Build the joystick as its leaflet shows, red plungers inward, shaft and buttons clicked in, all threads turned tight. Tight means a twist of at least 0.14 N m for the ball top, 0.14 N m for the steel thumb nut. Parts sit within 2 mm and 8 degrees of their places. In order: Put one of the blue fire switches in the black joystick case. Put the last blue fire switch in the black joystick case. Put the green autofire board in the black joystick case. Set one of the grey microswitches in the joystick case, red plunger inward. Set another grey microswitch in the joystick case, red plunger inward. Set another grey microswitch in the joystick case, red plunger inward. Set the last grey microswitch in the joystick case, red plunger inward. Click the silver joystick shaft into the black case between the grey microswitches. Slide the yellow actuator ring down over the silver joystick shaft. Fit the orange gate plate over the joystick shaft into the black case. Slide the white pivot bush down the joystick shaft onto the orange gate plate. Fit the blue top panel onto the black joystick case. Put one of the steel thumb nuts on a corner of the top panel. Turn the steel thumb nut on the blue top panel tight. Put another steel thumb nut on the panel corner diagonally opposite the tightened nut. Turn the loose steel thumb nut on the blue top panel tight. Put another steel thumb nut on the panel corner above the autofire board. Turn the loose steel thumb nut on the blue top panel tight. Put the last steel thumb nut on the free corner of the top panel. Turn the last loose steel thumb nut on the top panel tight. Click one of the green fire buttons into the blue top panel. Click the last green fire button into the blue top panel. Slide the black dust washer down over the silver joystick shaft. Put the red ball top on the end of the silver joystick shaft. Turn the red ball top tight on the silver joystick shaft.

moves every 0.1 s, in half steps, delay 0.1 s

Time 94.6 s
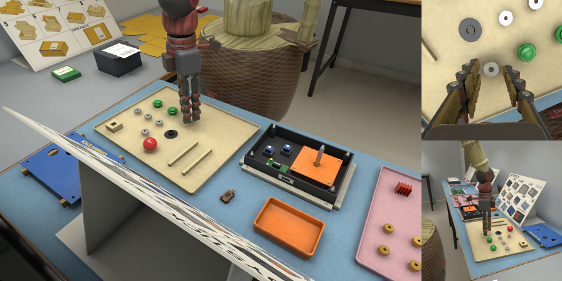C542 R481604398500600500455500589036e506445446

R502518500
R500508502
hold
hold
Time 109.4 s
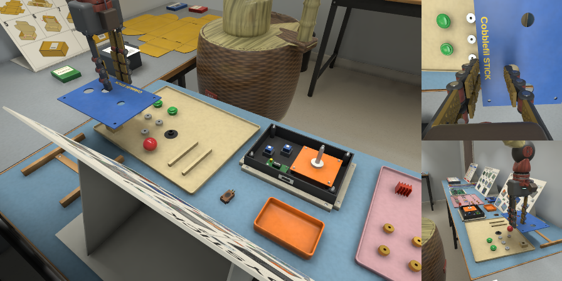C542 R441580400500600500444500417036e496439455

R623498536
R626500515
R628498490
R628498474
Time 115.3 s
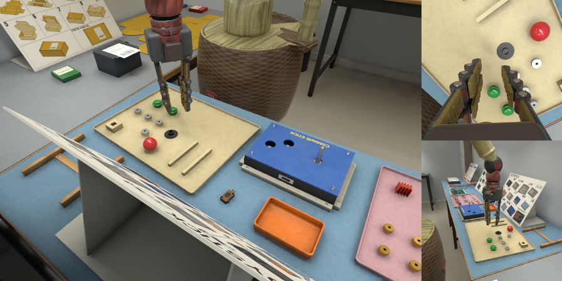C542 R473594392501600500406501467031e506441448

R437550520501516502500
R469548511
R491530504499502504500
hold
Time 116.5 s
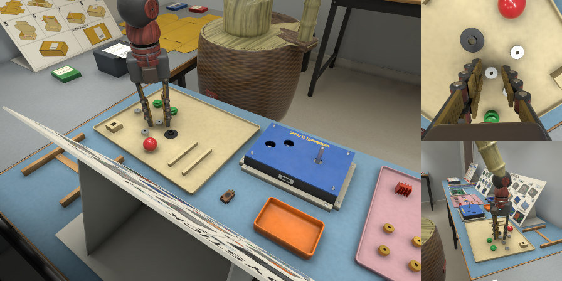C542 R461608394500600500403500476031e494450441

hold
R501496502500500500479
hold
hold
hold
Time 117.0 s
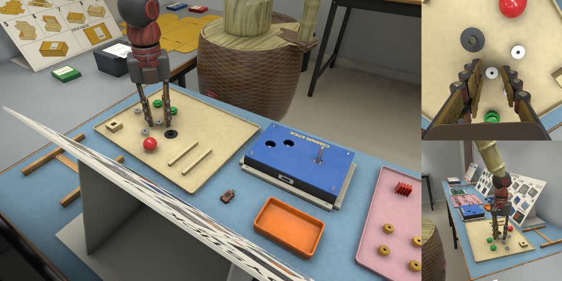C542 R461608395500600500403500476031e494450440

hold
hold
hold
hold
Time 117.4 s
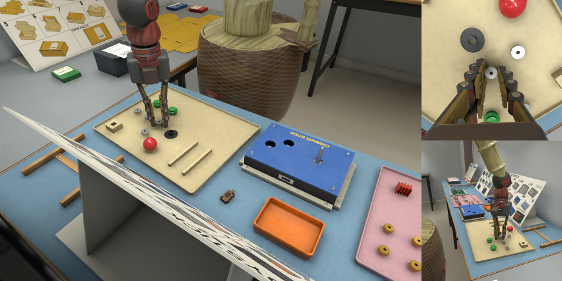C542 R461608395500600500403500476018e494450440

hold
hold
hold
hold
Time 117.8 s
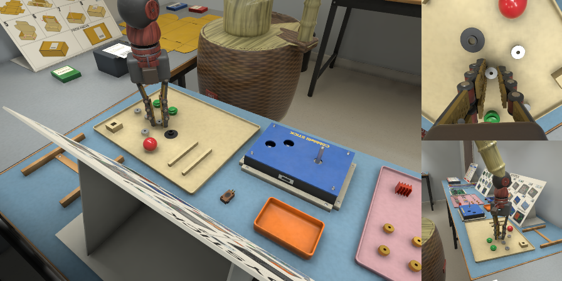C542 R461608395500600500403500476017e494450440

hold
hold
R503472503500498500500
R510446500500490500500
R534424496500466500500
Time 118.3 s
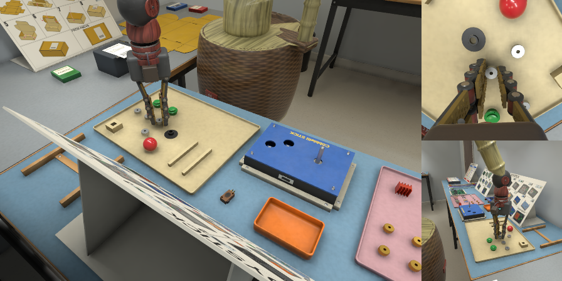C542 R462605394500600500403500475017e495449441

R560422492500438500500
R579440489500418500500
R586464484502408500500
R588486485502404499500
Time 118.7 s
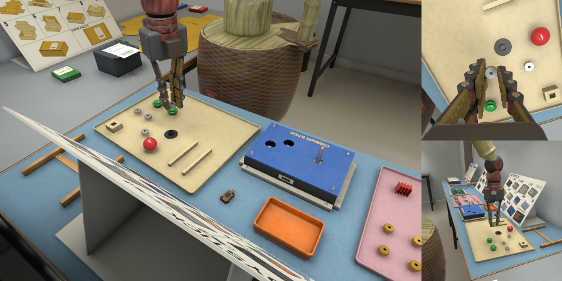C542 R474592392499600500424499435017e506441449

R590496485500404498500
R590498485500404498500
R592498488500404498500
R594498488500404498500
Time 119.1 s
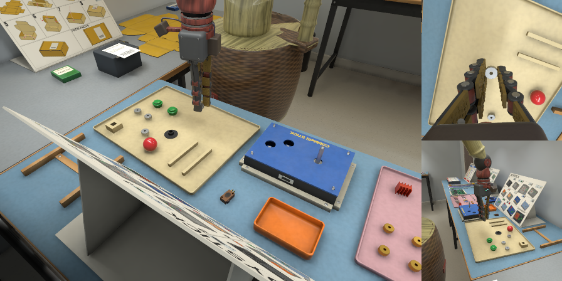C542 R492591388498600500481500402017e514439450

R592498486501404496500
R590498485500402498500
R590498485499402498500
R592500486499404498500
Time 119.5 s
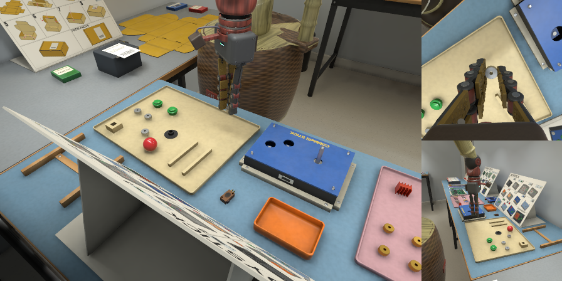C542 R511591385498600501548501412017e521439449

R592500486501406496500
R588506485500408498500
R580512487500414498500
R560518492500436498500
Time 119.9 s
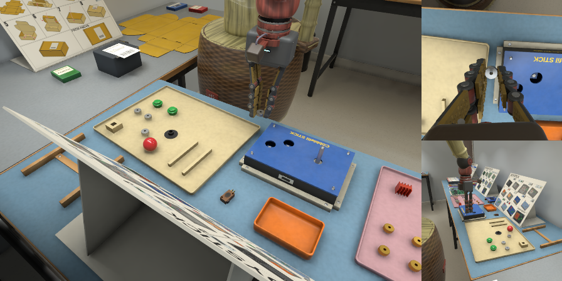C542 R529592382499600500591501459017e527440447

R536518496500460498500
R516516500499482498500
R506512501499494498500
hold
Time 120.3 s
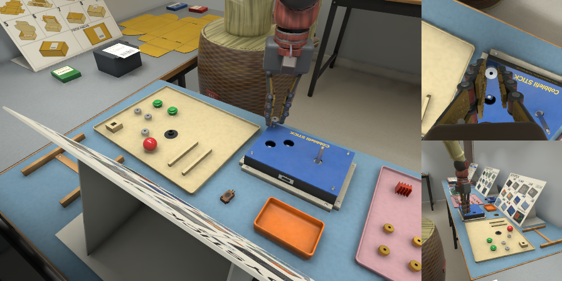C542 R536597380500600500599500484017e531442442

hold
hold
R501498502
R501500502
R501502504
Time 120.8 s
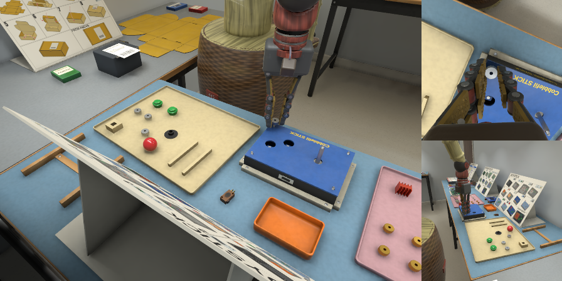C542 R536597380500600500599500484017e531442442

R499504504
R499504504
R500504502
hold
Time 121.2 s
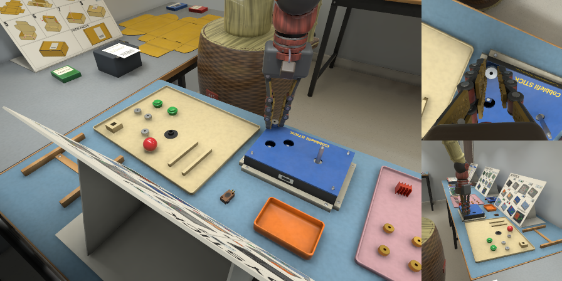C542 R536598381500600500599500484017e531443441

hold
R500500502500548500500
R500500502500598500500
R500500502500626500500
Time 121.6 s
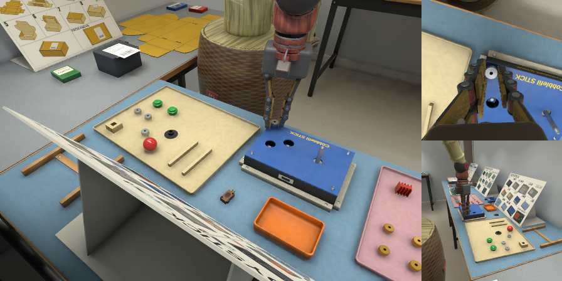C542 R536598381500600500593500463017e531443441

R500500502500628500500
R500500502500628500500
R500500502500628500500
R500500502500628500500
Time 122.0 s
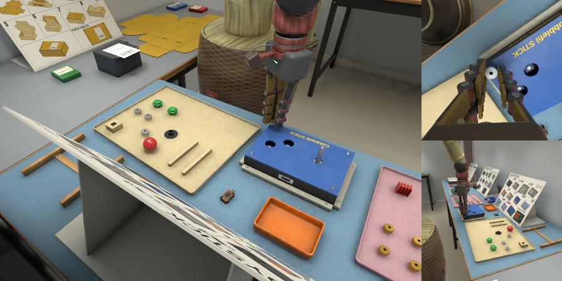C542 R536598380500600500530500405017e531443441

R500500502500628500500
R500500502500628500500
R500500502500628500500
R500500502500628500500
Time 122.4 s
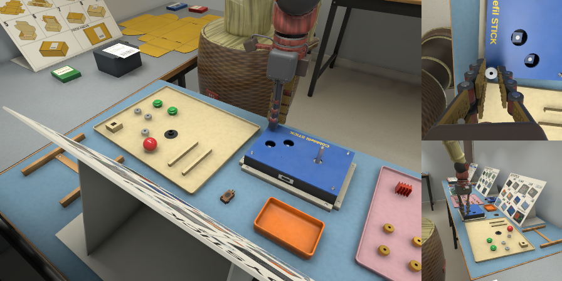C542 R536598380500600500444500417017e531443441

R500500502500628500500
R500500502498628500500
R500500502498628500500
R500500502500628500500
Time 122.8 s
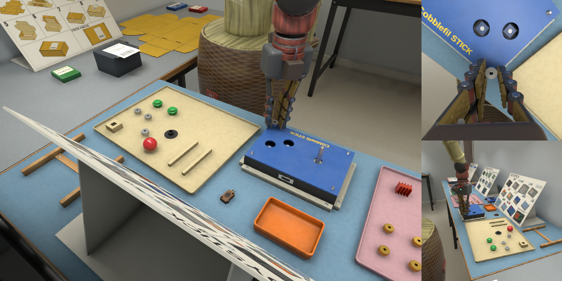C542 R535598381500600500400500491017e531443441

R500500502500628500500
R500500502498628500500
R500500502498630500500
R500500502500630500500
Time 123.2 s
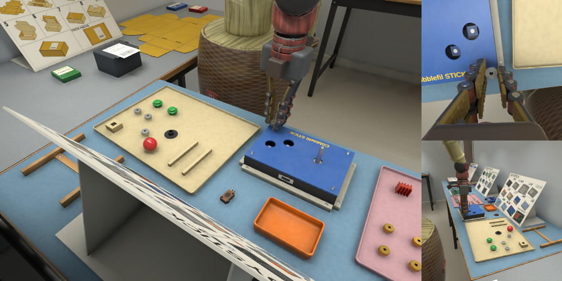C542 R535598381500600501431500572017e531443441

R501500502500628500500
R501500502498628500500
R501500502500628500500
R501500502500628500500
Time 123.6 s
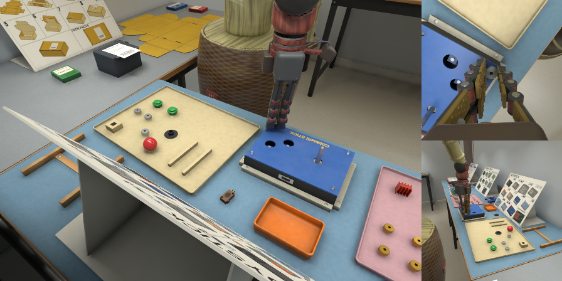C542 R536598381500600500514499599017e531443441

R501500502500628500500
R501500502500628500500
R500500502500620500500
R500500502500578500500
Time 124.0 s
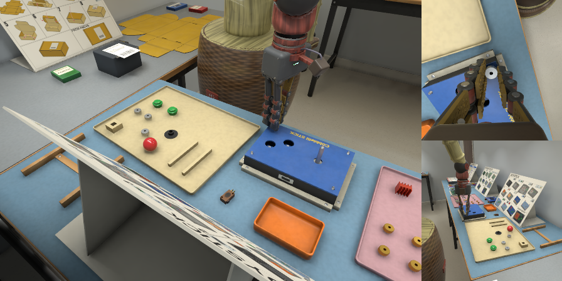C542 R536598381500600501586499551017e531443441

R500500502500532500500
hold
hold
R500500502500498502510
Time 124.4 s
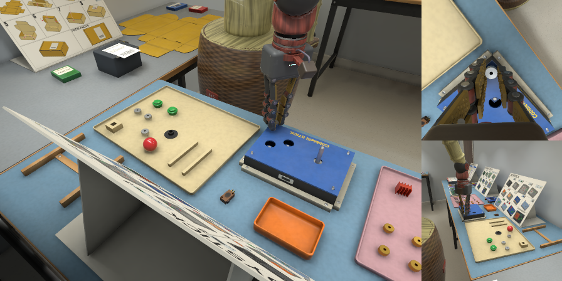C542 R536598381500600500595499530017e531443441

R500500502500494500508
R500500502500494500500
R500500502500490500500
R501498504500450500500
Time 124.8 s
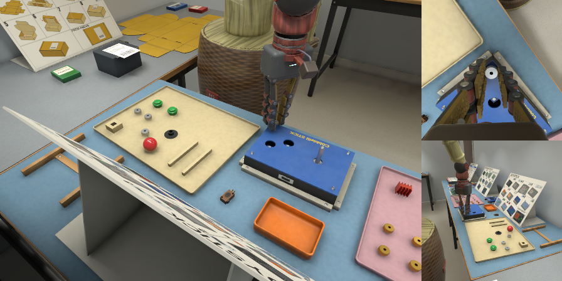C542 R536599380500600501594500534024e531443440

R501496504500404500500
R499496504500378500500
R499496504498374500500
R499496504498374500500
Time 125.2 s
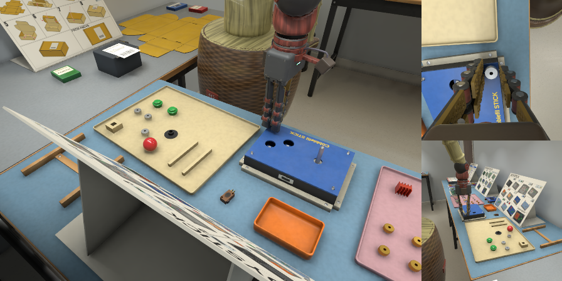C542 R536599381500600501554499584025e531443440

R499496504500374500500
R500498502500374500500
R500498500500372500500
R498498501500372500500
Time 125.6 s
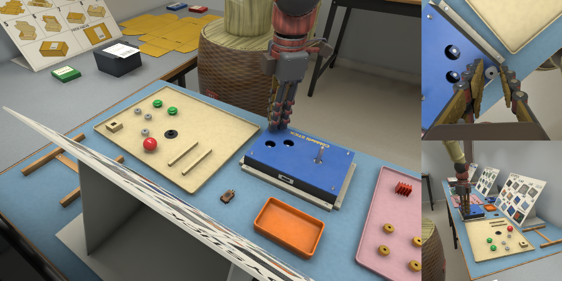C542 R536599381500600500468500595025e531443441

R500496502500374500500
R500496502500374500500
R500496502500374500500
R500498502498374500500
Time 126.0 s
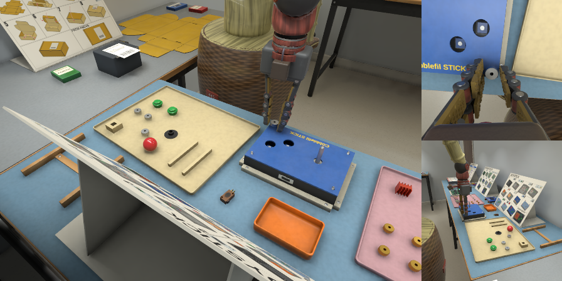C542 R535599380500600501403500524025e531443440

R500498502498374500500
R501496502500372502500
R501496502500372502500
R501496502500374500500
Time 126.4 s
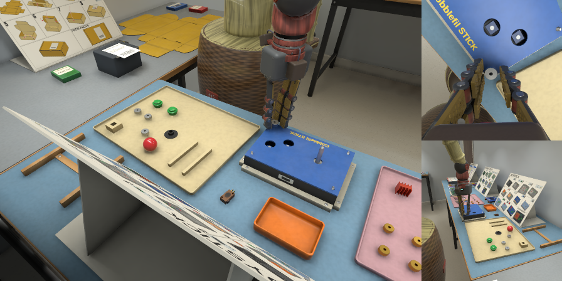C542 R536599380500600500415500448025e531443440

R499498504500374500500
R500498502500374500500
R501498502500372500500
R501496502500372500500
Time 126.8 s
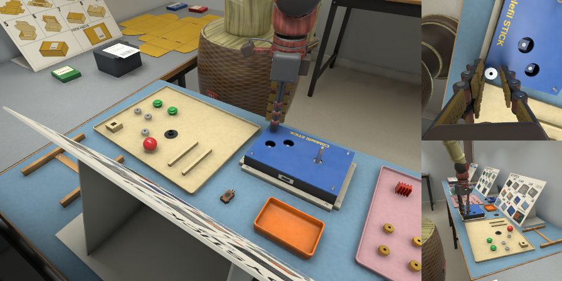C542 R536599380500600501487501401025e531443440

R501496504498374500500
R501496504498374500500
R501496504500374500500
R501496502500374500500
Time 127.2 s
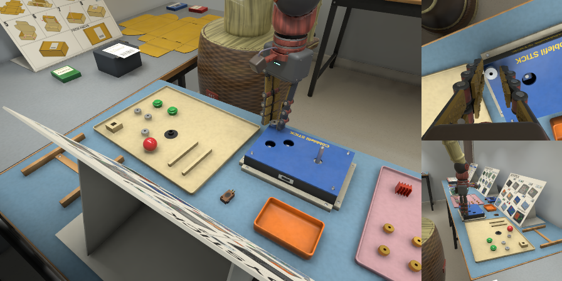C542 R536599380500600500569500428025e531443441

R500498502500382500485
R499498504500428500500
R499496504500476500500
hold
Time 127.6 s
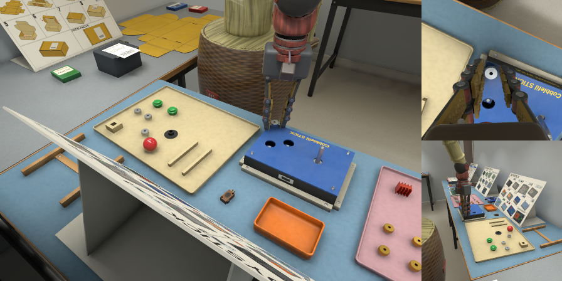C542 R536599381500600501599500485023e531443440

R500496502500510500500
R500498502500550500500
R500498502500596500500
R500498502500622500500
